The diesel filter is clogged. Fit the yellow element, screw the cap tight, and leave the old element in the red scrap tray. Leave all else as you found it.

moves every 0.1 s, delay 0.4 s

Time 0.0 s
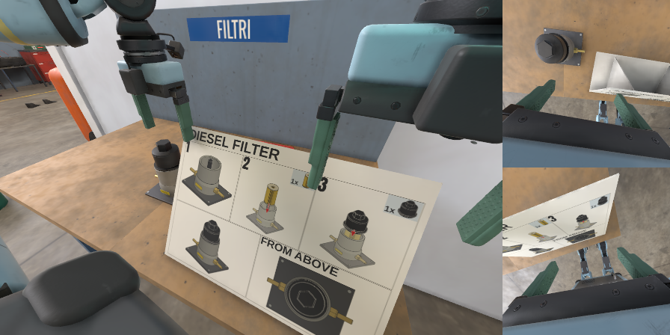C537 R527535278501600500585500448110e588516245 L455545338500600500586500449110e390500297 E531536

hold
R500498500 L500498500
R500492499e499493500 L500492500e500491497
R500484499e498485498 L500484499e500481496
R499478499501500500500e498478497 L500477499501500500500e500475495
R499474499e496475496 L499473499e501473494
R500472500e496475496 L499472500e502473494
R500475500500500499500e496477496 L500476500500500499500e501475495
R500479499501500499500e497478496 L500478500e500476496
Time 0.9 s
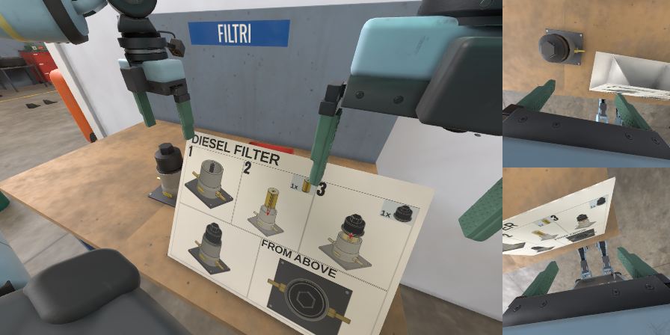C537 R528535278501600500585500448110e588516245 L455544339500600501586500448110e391500297 E531536

R499480499e498479495 L500479499e500475496
R500478499e497478494 L500478499501500500500e501473495
R500479500e497479494 L500479499e501473495
R500479500e496479494 L500479500e502473495
R500480500e496479493 L500480501e503474496
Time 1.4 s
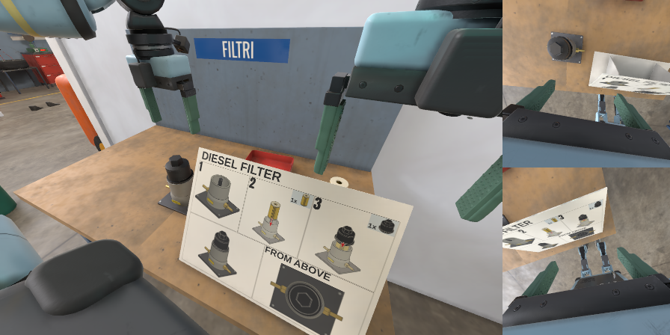C537 R530534282502600502585499448110e589515247 L457543343501600501586500449110e394498298 E531536

R500482501e496481492 L500482501e504475496
R501487501499500501500e496484492 L500487501499500501500e504477497
R502494502e497490493 L501495502e505482500
R502501503499500501500 L502502502499500500500
L501504502499500500500
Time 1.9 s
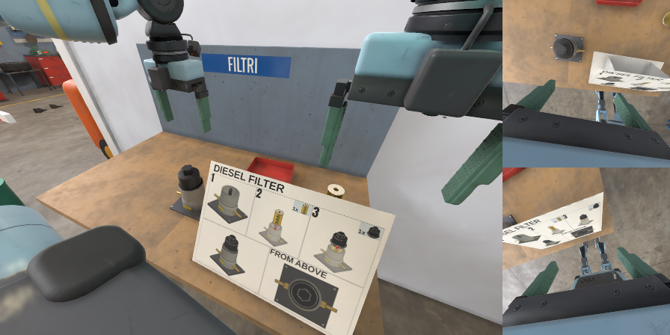C537 R534536289502600502586499448110e591519251 L462546350501600502586500448110e400499303 E531536

hold
hold
hold
hold
B501503502
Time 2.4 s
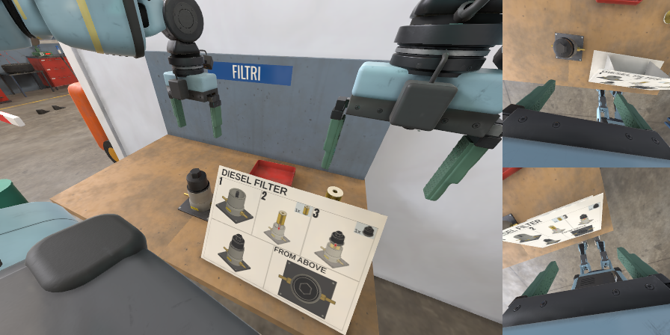C536 R538542296500600500586500448110e594523254 L466552357500600500586500448110e405499309 E531536

R500500501 B503507505
B505512508
L498500501 B507516511
B509520514
B511524517
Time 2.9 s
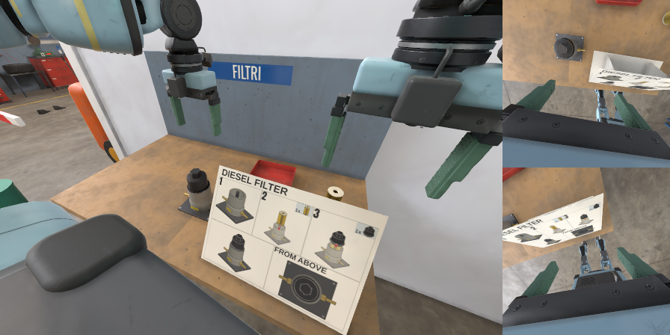C536 R538541295500600501586500448110e593522254 L466551356500600501586500448110e405499309 E531536

B512528519
B513530520
B514533522
B515535524
B515536525
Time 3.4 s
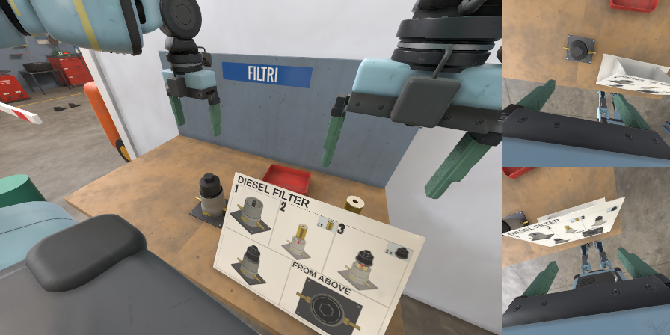C536 R538541296500600501586500448110e594522252 L466551356500600501586500448110e406499308 E531536

B516537526
B516538526
B516538526
B516537525
B515536524
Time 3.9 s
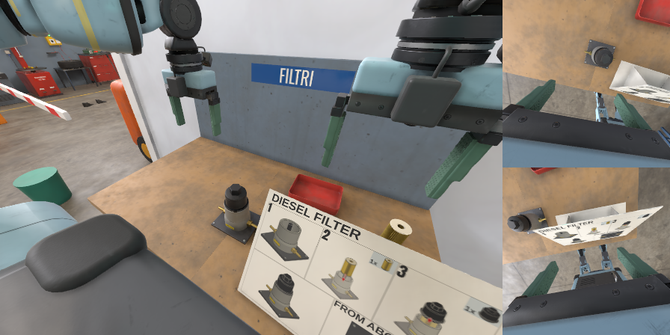C537 R538541296500600500586500448110e595522251 L466551356501600500586500448110e407499307 E531536

B514534523
B513532522
B513529520
B511526518
B510522516
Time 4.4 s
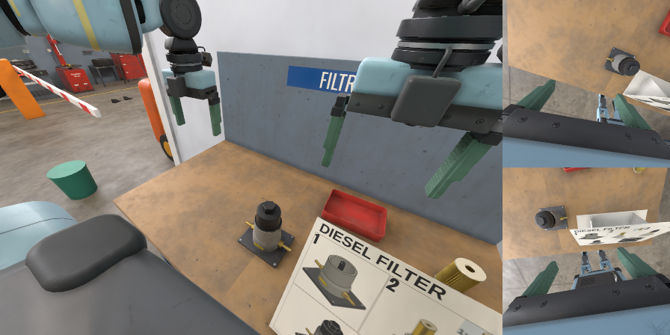C537 R538541296500600500586500448110e593522254 L466551356501600500586500448110e405499308 E531536

B508519513
B506515510
B505510507
B503506504
hold
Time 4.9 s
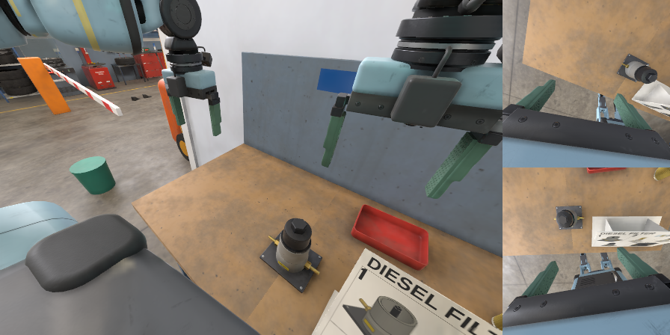C537 R538541295501600500586500448110e594522252 L466551356501600500586500448110e406499307 E531536

hold
hold
hold
hold
hold
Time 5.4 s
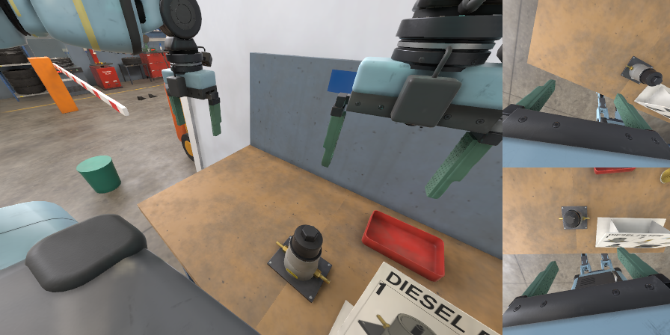C537 R538541295501600500586500448110e593522254 L466551356501600500586500448110e405499308 E531536

E487503
E460508
E426515
E395521
E374525
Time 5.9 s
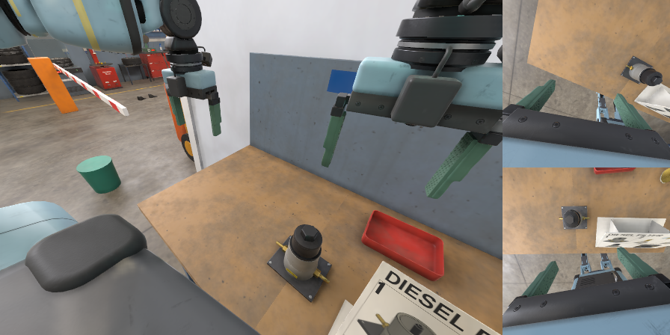C537 R538541296500600501586500449110e593522254 L465551356501600500586500449110e405499308 E531536

E368526
E377524
E402520
E437513
hold
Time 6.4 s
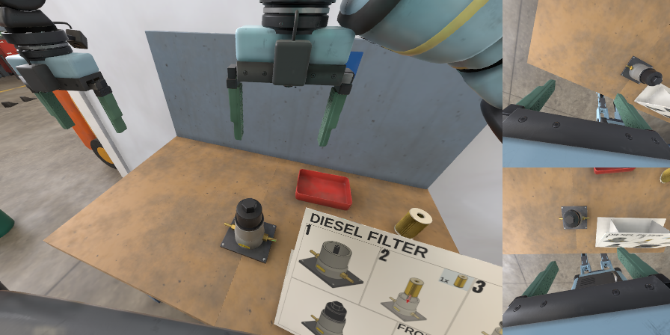C542 R502539307500600501600500493110e571520295 L410549328500600501600500493110e378497257 E503542

hold
hold
hold
hold
hold
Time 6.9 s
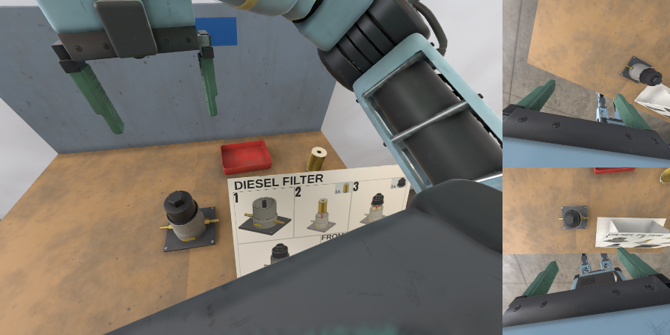C547 R469537303500600501594500535110e536518320 L377547284500600501594500535110e376495206 E479547

hold
Le505494500
Le512486500
Le517482501
Le518482502
Le519482503
Le520482503
R502500500 L500502498500502500490e514488501
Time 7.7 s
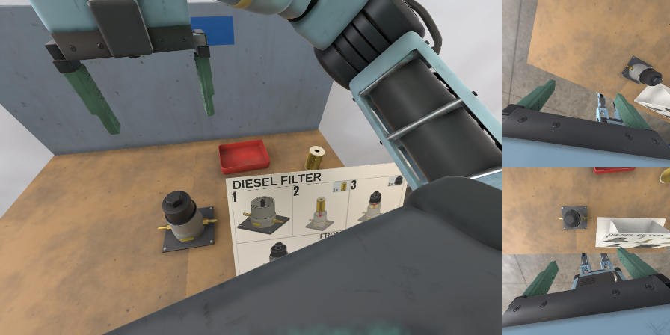C547 R469537302500600501594500535110e536518320 L376547283500600501594500535110e379492206 E479547

R509501499e512494501 L500509492500508500500e498502493
R518501497e524488501 L500516485500515500500e480517482
R528501495e534485501 L500525477500523500500e468530474
R536501494e543482499 L500532471500529500500
R541503493e550481496 L501538467500533500500
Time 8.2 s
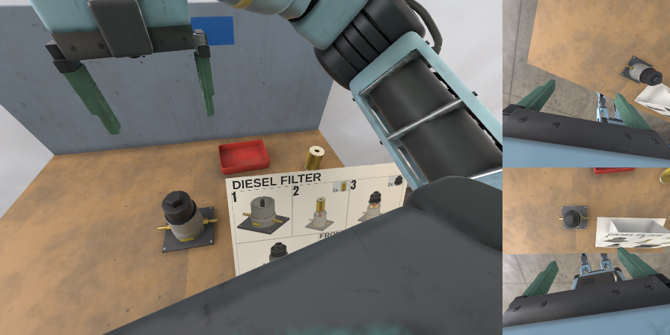C547 R469537302500600501594500535110e536518320 L376547283500600501594500534105e388483207 E479547

R544504493500500500500e552480491 L503540466500535500500
R545505493e550487491 L504541467500536500500
R543505493e544498494 L504542467500536500500
R538506495 L506545469499536499500
R532502496 L508543473500536500500
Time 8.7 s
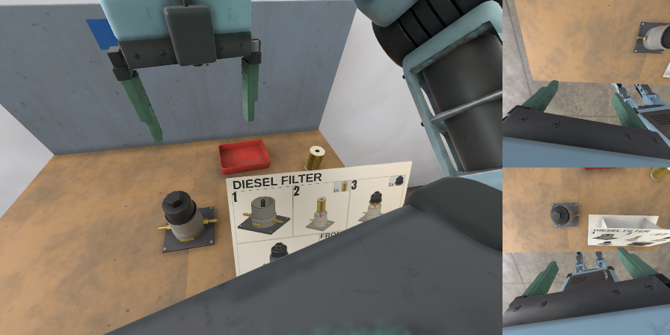C547 R485538300500600501594500535110e556509319 L376562270500600501599500489100e375497193 E479547

R525504497 L513546476499537500500
R517502498 L516541483500534500500
R508501499 L514528493500524500500
R502500500 L512517501499516500500
L512513505499513500500
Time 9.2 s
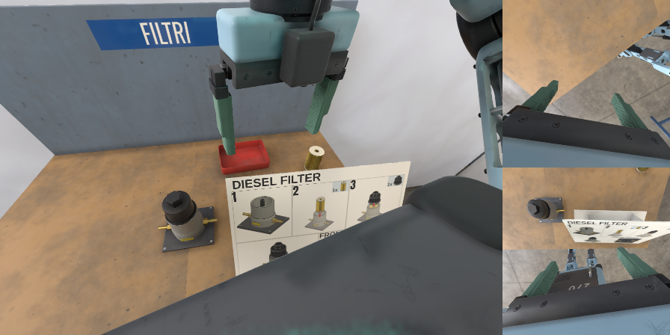C547 R507541297499600501594500535110e579509316 L379586253501600501570500429100e365523177 E479547

L511512505500512500500
L511512504500512500500e494558507
L512510507500513500500e497583514
L514506515501515500500e503583529
L514502519500516501500
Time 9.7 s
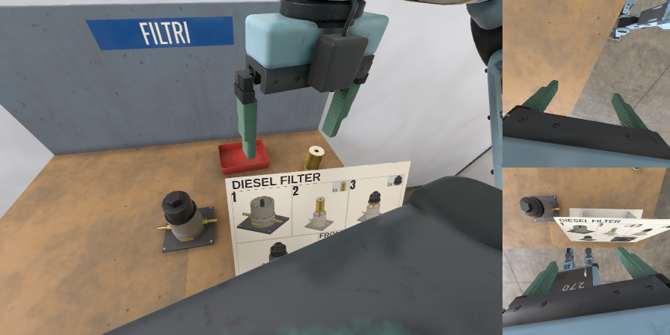C547 R511542296500600501594500535110e583510316 L386601250501600500532499405100e362535177 E479547

L515502520500516501500
L517502522500518500500
L522499529500525500500e507526550
L527496538500532500500e506513559
L530494543500535500500e506499561
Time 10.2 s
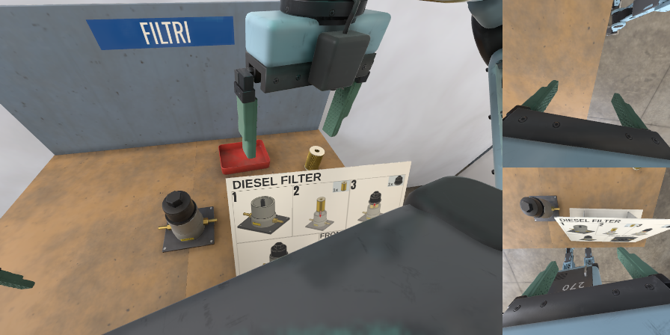C547 R511541296500600501594500535110e583510316 L394605255501600500506500400100e361571188 E479547

L531492543500536500500e509492559
L533491542500536500500e511487556
L533489541501536499500e511479552
L534487539501536499500e512471548
L535485537501536499500e514466546
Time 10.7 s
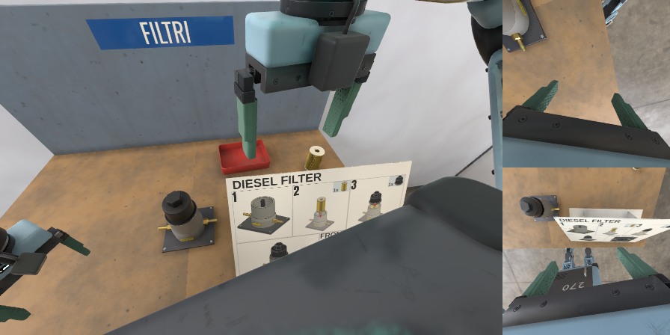C547 R512541296500600501594500535110e583510316 L407603273500600499457499410100e365580216 E479547

L536481535501536499500e517461543
L537480532500536499500e520459540
L538478531500536499500e524457537
L538482528500535499500e527458532
L534496524501532499500e525472525
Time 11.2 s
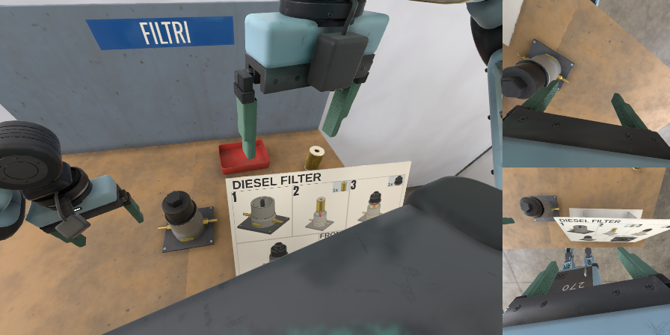C547 R511542296500600501594500535110e583510316 L423598293500600499412499452100e372567245 E479547

L527511519501528499500e521494519
R500501500 L516520511501522499500
L506518505501516499500
L501511501500508500500
L500504499500502500500
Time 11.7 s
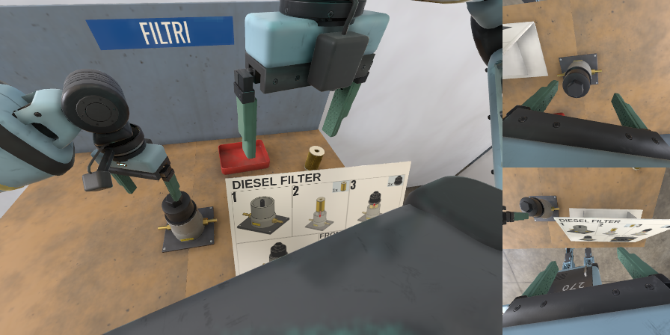C547 R511542296500600501594500535110e583510316 L445589311499600499403499524100e386546264 E479547

hold
L500501500
hold
hold
L500508501
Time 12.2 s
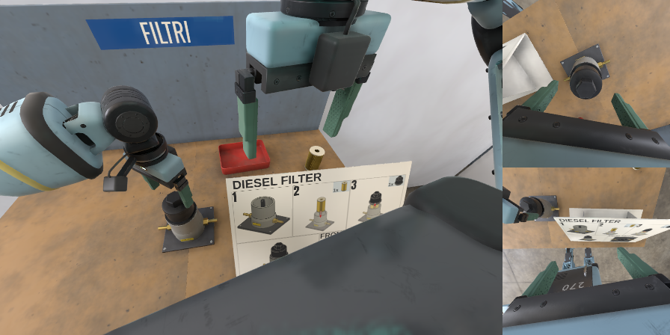C547 R512541296500600501594500535110e583510316 L450595313499600499412500547100e390550267 E479547

L500517502
L499523502
L499523501500500500486
L500521500
L500518499
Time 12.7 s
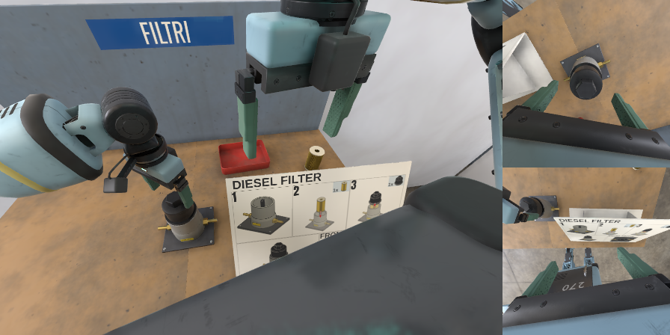C547 R512541296500600501594500535110e583510316 L450597314499600499412500547100e389550267 E479547

L500512500
L500507500500500500460
L500504500500500500460
L500503500500498500460
L499503501500484500490
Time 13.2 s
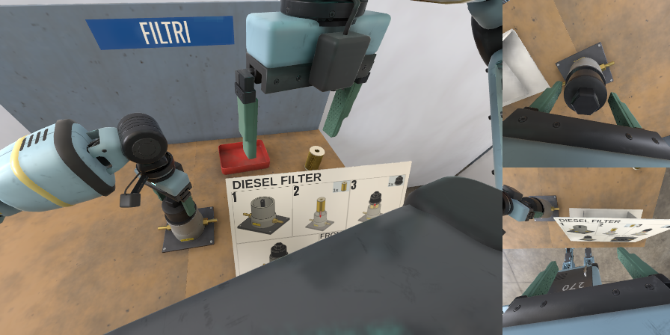C547 R512542296500600501594500535110e583510316 L449608314499600499412500547086e389557266 E479547

L499503501500468500490e500500499
L499503501500456500490
L499503501500450501500
L499502501500448501500
L499502501500447501500
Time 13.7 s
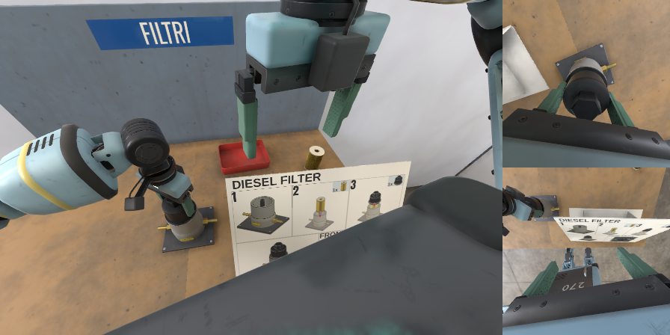C547 R512542296500600501594500535110e583510316 L450610314500600499408500539071e390558267 E479547

L499502501500448501500
L499502501500448501500e500503500
L499503501500448501500
L499503501500448501500
L499502501499448501500
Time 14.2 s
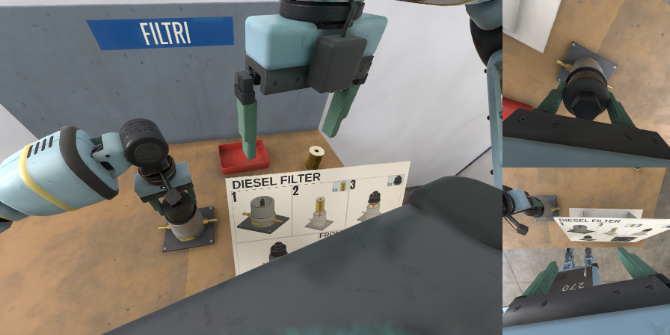C547 R511542296500600501594500535110e583510316 L450610314501600499412500452071e389560266 E479547

L499502501499448501500e501503500
L499502501499448501500
L499502501499448500500
L499502501499448500500
L499502501499448500500
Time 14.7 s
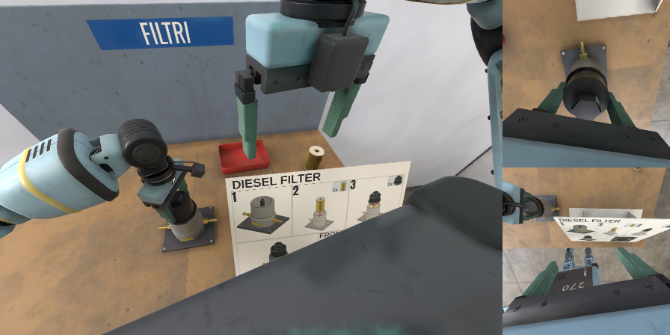C547 R512542296500600501594500535110e583510316 L450610314501600500489500401071e389562266 E479547

L499502501499447500500e501504500
L499502501499447500500
L499502501499448500500
L499502501499448500500
L499502501500448500500
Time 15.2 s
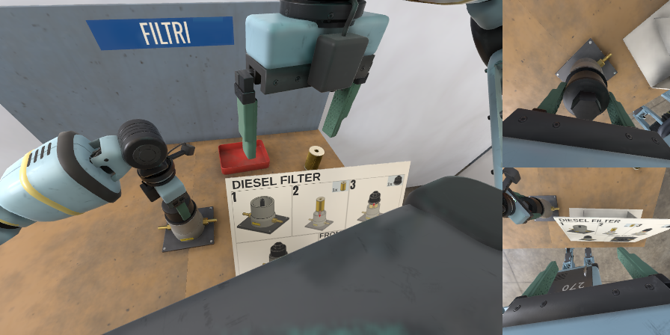C547 R512542296500600501594500535110e583510316 L450610314501600501576500435071e390565265 E479547

L499502501500448500500e502506500
L499502501500448500500e501502500
L499502501500450500500e499495501
L499502501500459500500
L499502501500470500500
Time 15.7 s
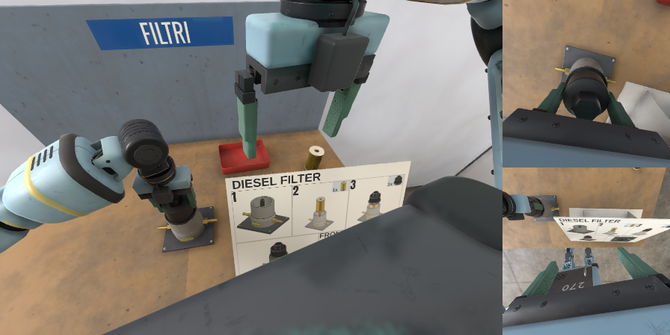C547 R512542296500600501594500535110e583510316 L450610314500600501597500526071e391568265 E479547

L499502501500483500500e500500499
hold
hold
hold
L499502501500516500512
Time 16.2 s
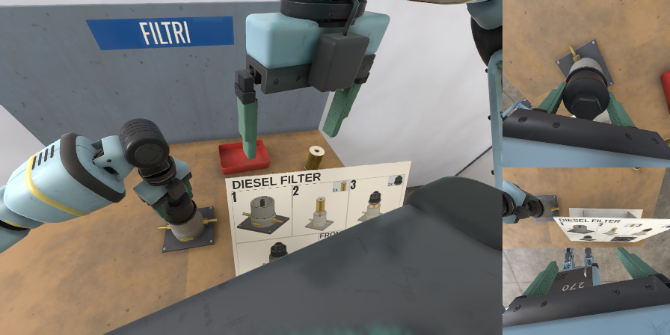C547 R512542296500600501594500535110e583510316 L450610314499600501553500585071e391568266 E479547

L499502501500533500500
L500502501500544499500
L501500500500550499500
L500500499500552500500e497492501
L500500499500553500500
